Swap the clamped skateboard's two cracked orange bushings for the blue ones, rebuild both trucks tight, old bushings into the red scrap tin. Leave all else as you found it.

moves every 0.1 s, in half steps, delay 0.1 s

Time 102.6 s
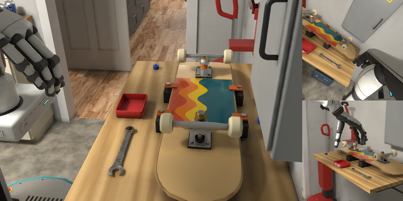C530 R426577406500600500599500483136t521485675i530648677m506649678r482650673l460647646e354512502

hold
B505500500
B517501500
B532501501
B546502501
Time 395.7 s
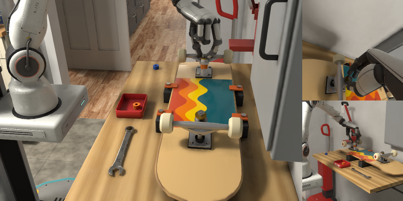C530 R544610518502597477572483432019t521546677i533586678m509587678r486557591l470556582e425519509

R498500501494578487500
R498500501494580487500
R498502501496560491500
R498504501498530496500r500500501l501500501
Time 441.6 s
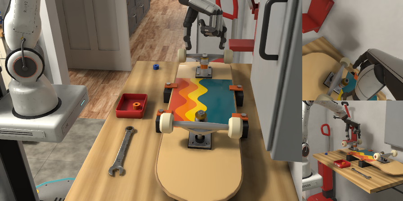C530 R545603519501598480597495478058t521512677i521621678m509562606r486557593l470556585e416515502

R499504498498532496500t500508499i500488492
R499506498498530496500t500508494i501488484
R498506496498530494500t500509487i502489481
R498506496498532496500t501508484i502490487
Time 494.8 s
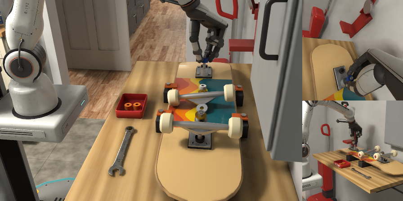C530 R544616516499598480586511550015t521547677i534582678m509583678r486560580l469560573e421517497

R497522493
hold
hold
hold
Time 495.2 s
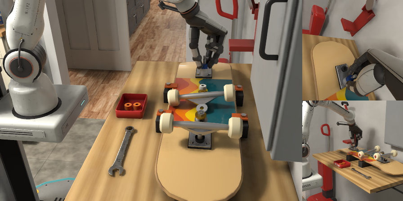C530 R544618516499598480586511550015t521547677i534583678m509583678r486560580l469560573e422517497

hold
Rt501508498i499496499m500496498r500501499
Rt500503500i500499500m500499500
Rt500499500i500501500m500501500r500499500
Rt500499500i500501500m500501500r500499500
Rt500498500i500502500m500502500
Rt500498500i500502500m500502500
Rt500495500i500507500m500507500r500500502l500499502
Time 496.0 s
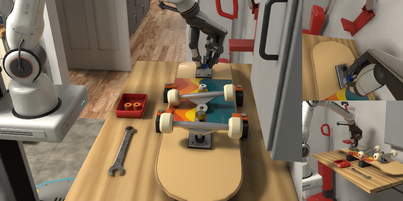C530 R544619516499598480586511550020t521544677i534585678m509586678r486560580l469560573e422517497

Rt501497500r500499502l500500504
Rr500498508l500499505
Rr500499506l501497508
R498494501t500501500i499500500r500499504l502496505
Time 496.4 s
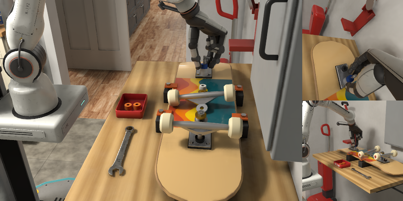C530 R544619516499598480586511550029t521541677i534591678m509592678r486558587l469558579e422517497

R499478503r500500503l501498504
R501460506r500500503l501500503
R500440509r500500503
R498432505502496499500r500500503
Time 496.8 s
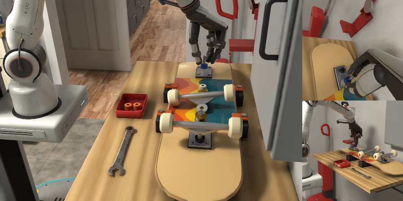C530 R545613517499598480586511550028t521542677i533591678m509592678r486558590l470556583e421516497

R492448475506484498500r500500503l500500501
R486474438507470497500r500500502
R482488418509464496500
R482492414511462495500
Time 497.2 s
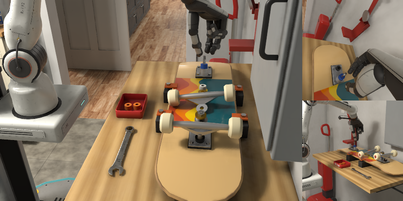C530 R543604508505599484576506565028t521542677i533591678m509592678r486557593l470556585e417515494

R484496413511462495500
R484498407511458495500
R481496399511454495500
R479496391513452494500
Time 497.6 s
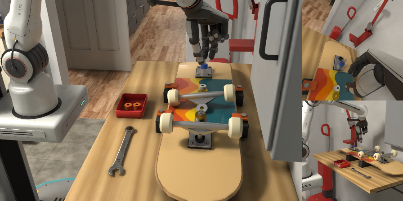C530 R540603489514599495551497586028t521542677i533591678m509592678r486557593l470556585e421517487

R481498386513450494500
R481508386511454495500
R482522397508464499500
R485532419504476500500
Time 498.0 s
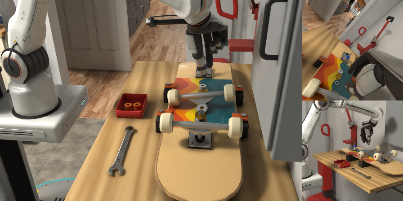C530 R536604467518598508520488597028t521542677i533591678m509592678r486557593l470556585e432524474

R490536446503488501500
R493530468
R496516486
R497502497
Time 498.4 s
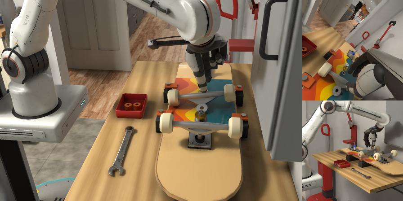C530 R535610459518598511515486598028t521542677i533591678m509592678r486557593l470556585e436527469

R496498500498500501500
hold
R500504500
R501516502
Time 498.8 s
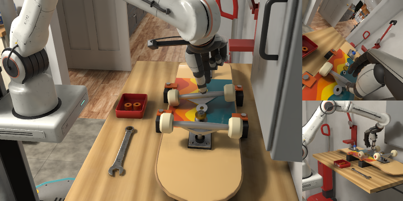C530 R534610459517598510515487598028t521542677i533591678m509592678r486557593l470556585e436527469

R501528502
R502536504500502500500
R502534504
R502526504
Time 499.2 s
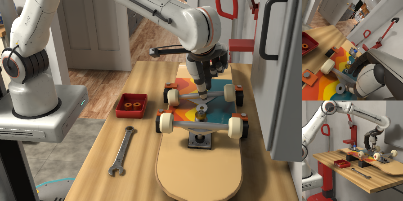C530 R535616459517598510516487598028t521542677i533591678m509592678r486557593l470556585e438528469

R501516502
hold
R498500501
hold
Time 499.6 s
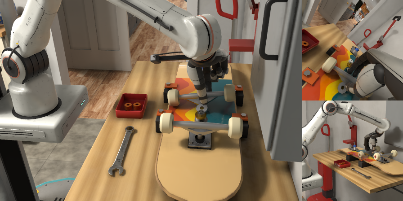C530 R536620459517598510516487598028t521542677i533591678m509592678r486557593l470556585e439529468

hold
hold
hold
R496496502
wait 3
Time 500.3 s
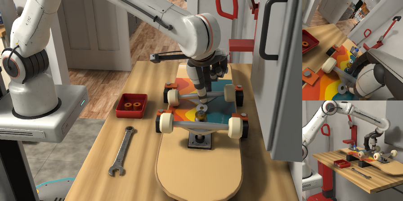C530 R536619460517598510516487598028t521542677i533591678m509592678r486557593l470556585e438529468

Rt500506500i500494500m500494500
hold
Rt500506500i500494500m500494500
Ri500500499m500494499
Rt501509497i499494498m500496498r500500499l501500499
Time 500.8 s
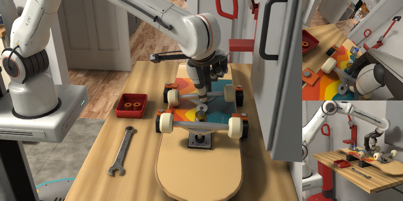C530 R536619460517598510516487598019t521546678i534587679m509585679r486557593l470556585e438529468

R498500501t502519494i499490497m500493496r500500496l501500496
Rt502527490i498486496m499490495
Rr500500496l501501496
R498494501m499490496r500500496l501501496
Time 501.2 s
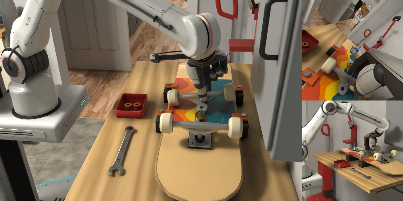C530 R535619460517598511516487598013t521550676i533584678m508584677r486557589l470556581e438529468

R497482499498500501500t502522493r500500496
R501460506496500502500m500489495r500501496l500501497
R502438521496500502500t502522492r500501496l500501497
R506434545493500505500
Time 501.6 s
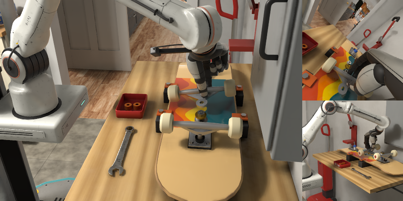C530 R536612461516598509516488598012t522551676i533584678m509584678r486558584l470558576e437527470

R512450573487500510500r499501497l500501497
R519466599483500512500
R520474607483500512500
R518474608483502512500r500502498l500501498
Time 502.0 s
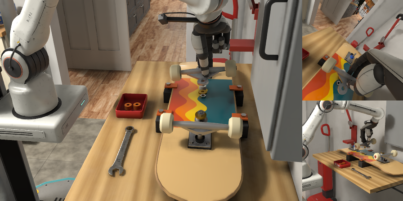C530 R539605477509600499517499599012t522551676i533584678m509584678r486559581l469559574e436525477

R519474605483502512500
R518474603485500511500
R519476605485500511500
R519478605485502511500
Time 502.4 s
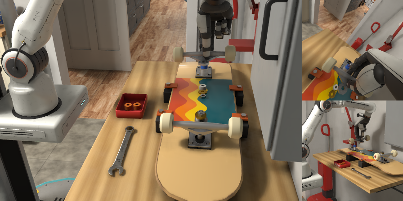C530 R544600501498599485517515597012t522551676i533584678m509584678r486560579l469560572e442527489

R518480603484502509500
R516488593488500507500
R514504583493500505500
R510520563
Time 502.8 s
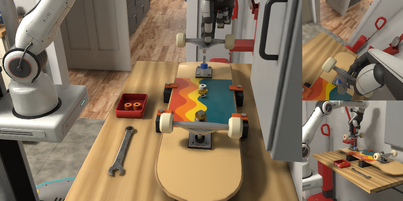C530 R548598522491596475516526595012t522551676i533584678m509584678r486560579l469560572e450533498

R504532540
R499528518
R498514505
hold
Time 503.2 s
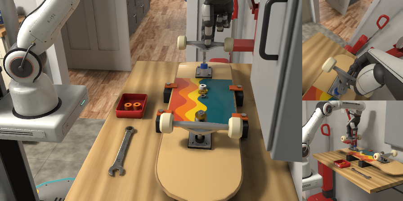C530 R549604528491596475516526595012t522551676i533584678m509584678r486560579l469560572e451534501

hold
hold
hold
R498496496
R498496494
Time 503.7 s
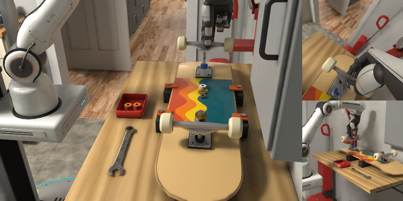C530 R549604528492597476516526595012t522551676i533584678m509584678r486560579l469560572e451534501

hold
hold
hold
R497506497501498497500
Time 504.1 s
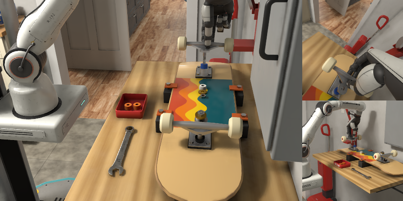C530 R549604528492597476516525595012t522551676i533584678m509584678r486560579l469560572e451534500

R497516493
R497518493502498499500
R498514494
R496516495
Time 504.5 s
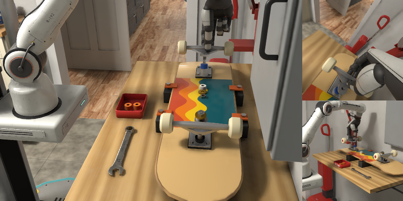C530 R549608527493597476515524596012t522551676i533584678m509584678r486560579l469560572e450533500

R497522493
R497520493
R498514494
R497504497
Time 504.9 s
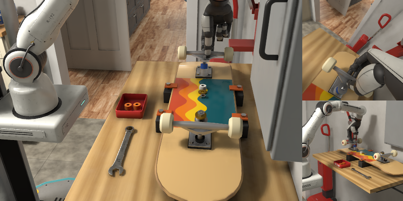C530 R549613526493597476515524596012t522551676i533584678m509584678r486560579l469560572e450534499

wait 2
R497496499
hold
R497500497
R496504495501500497500
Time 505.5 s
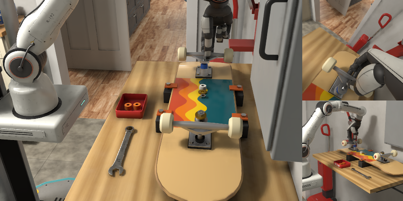C530 R549613526493597476515524596012t522551676i533584678m509584678r486560579l469560572e450533499

hold
R497498497
Rt501521493m499488495r499501500
hold
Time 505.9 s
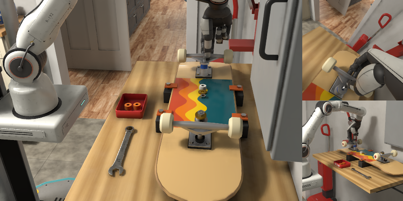C530 R548615525494597477516524596012t522551676i533584678m509584678r486560579l469560572e450533499

R497498499t501516495i499491497m500491496
Rt500505498i500497499m500497498r501500500
Rt500499500i500501500m500501500
Rt500499500i500501500m500501500
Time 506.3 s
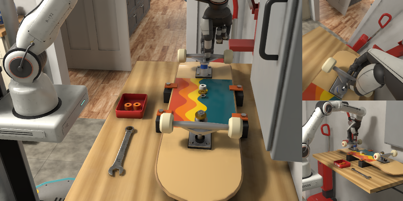C530 R548615526494597477516524596014t522550676i534585678m509585678r486561580l469560572e450533499

Rt500499500i500502500m500502500
Rt500498500i500502500m500502500
Rt500496500i499504500m500504500
Rm500503500
Ri500502500r499499502l500499502
Rt500497500
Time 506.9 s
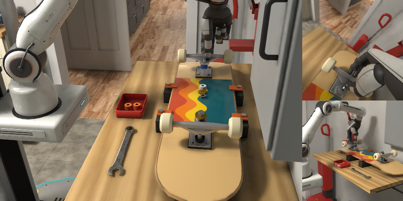C530 R549615526494597477516524596022t521546676i533590678m509590678r487560580l469560572e450533499

R497494497
R498476501
R499454503t501497501
R497436493r500499502l501499502
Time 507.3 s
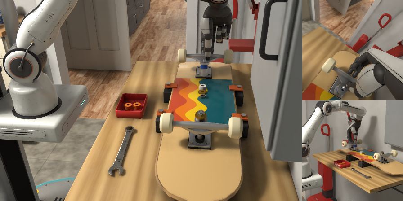C530 R549613526494597477515524596024t521545676i534590678m509590678r486560582l469559574e450533499

R494434476r500499503l501498505
R494442470r500496505l500499505
R493454475r500496505l500500505
R495474485r500498505l500501504
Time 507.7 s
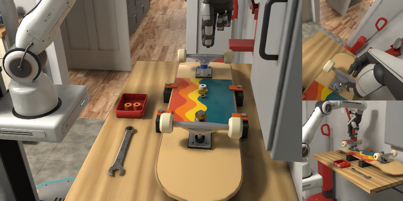C530 R548600522495597477516523596026t522543676i534590678m509590678r486557585l469557578e448532498

R498490494l501500502
Rr500500502l501500502
Rr500501502
Rr500501502l500499501
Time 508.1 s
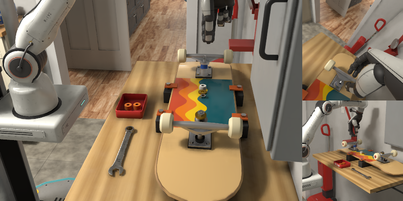C530 R548597521494597477516524596026t522543676i534590678m509590678r486555590l469557582e448532497

Rr500501502l500499501
Rt500498501i500503501m500499499
Rt499486503i499517504m499489492
Rt499467503i495537503m498474467
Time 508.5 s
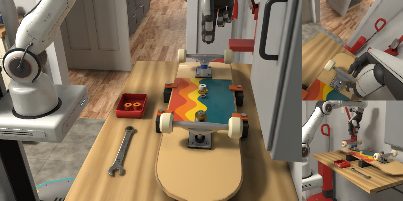C530 R548597521494597477516524596032t521538678i533596680m509586675r486556593l469556583e448532497

Rt500454500i490547498m499476447r500501501l501500501
Rt501463497i491537494m500489446l501499501
Rt501474495i496520495m501497469
Ri497507497m501499485
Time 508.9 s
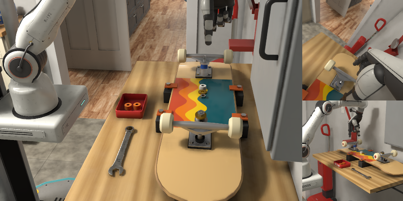C530 R548597521494597477516524596091t521490677i524643678m508563613r486557594l470556584e448532497

Ri498505498m501499493
hold
hold
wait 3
R494502485501522497500t500508501i500499500
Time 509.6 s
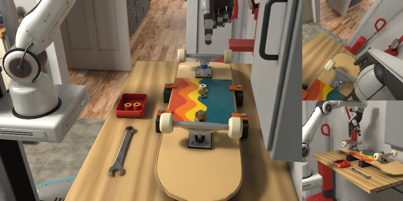C530 R548597521494597477516524596097t522484675i522644678m509562606r486557594l470555585e448532497

R492506471504544494500t500513502i500494501
R489504464505552491500t499517501i499490500
R489506464505552491500t499513501i499493499
R489508465505552491500t500512500
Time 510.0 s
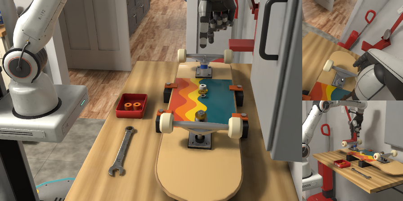C530 R546598515491598481545521587075t521500677i521633680m509562606r486557594l470555585e437524495

R489508465504552489500t500512500i500494499
R489506464504552489500t500510500i500491500
R487506464504552489500t500510500i500490500
R489506464503552492500t500509497i500489500
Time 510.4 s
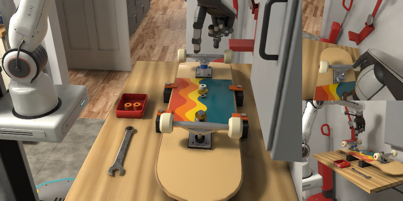C530 R545600510491599488572515568059t521513677i521625678m509562606r486557594l470555585e428519493

R489506465503550492500t500509493i500490498
R489508465502550490500t500509485i500489490
R488508466502552490500t501507485i501488481
R487510464502554490500t500502492i502489481
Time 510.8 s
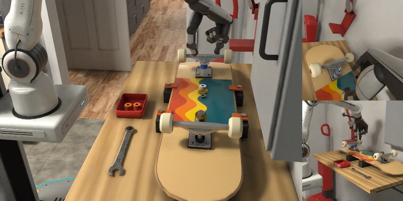C530 R543603502493600495595508532036t522528665i521608671m509562606r486557594l470555585e415515493

R486516462502556490500t501505492i502490489
R486526462501552493500t502509495i501497497
R489538464501544493500t501505496i500496500
R493554468500528496500i500498500
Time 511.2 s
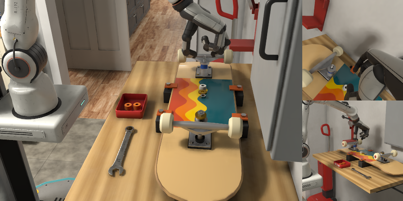C530 R541607494498600500600502493023t523535656i524597656m509562606r486557594l470555585e409513494

R494564476497514499500t500499499
R497558482t500501500
R497544488t500502500i500499500
R497522493t501504499i501496499m500500498r500500499l500500499
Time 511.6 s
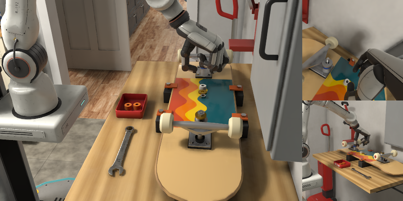C530 R540620490499600500599501483022t523536655i524596657m509562605r486557594l470555585e412514493

Rt500502499i500499499m500501500r499500500l501500500
Rt501501500i500501500m500500501l500500501
Rm500500501r500500501l500500501
hold
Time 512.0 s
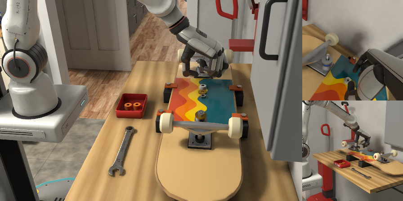C530 R540622489499600500599501483019t524538655i524595656m509562605r486557594l469555585e413514493

hold
R498500501
hold
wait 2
R497510499
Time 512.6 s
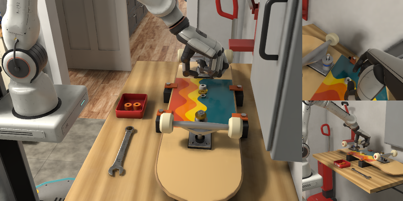C530 R540622489499600500599501483019t524538655i524595656m509562605r486557594l470555585e413514493

R497524499
R496536500502500499500
R496538500
R497532499
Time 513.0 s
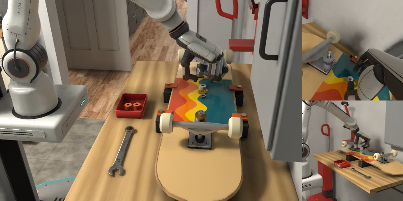C530 R540628490499600500599501483019t524538655i524595656m509562605r486557594l470555585e416515493

R497520499
R497508499
hold
hold
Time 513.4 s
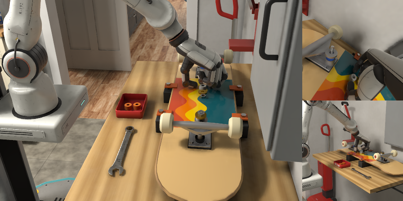C530 R540632490500600500599500483019t524538655i524595656m509562605r486557594l470555585e417515493

hold
R497498499t500503500i500498500
R499496498t500505500i500495500
Rt500505500
Ri501495500
Ri501495500
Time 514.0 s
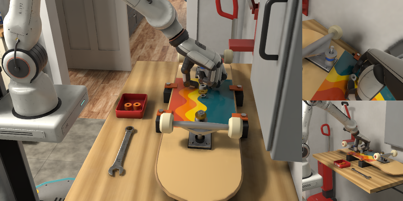C530 R540631489500600500599500483012t524543655i524591656m509561605r486557594l470555585e417515493

Rt500501500i501495500
Rt500502500i500495500
Rt500503500i500495500
Rt500500499i500499499l501500499
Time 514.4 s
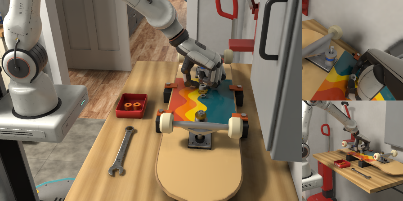C530 R540631489500600500599500483008t525544655i525586657m509561605r486557594l470555585e417515493

R497496499t500502498i500498498m500500497r500501497l501500497
R497480499t500503498m500499495r500500496l501500496
R497458499t500504499i500496499m500500495r500500496
R498436501i501496499m500500495r500500496l501501496
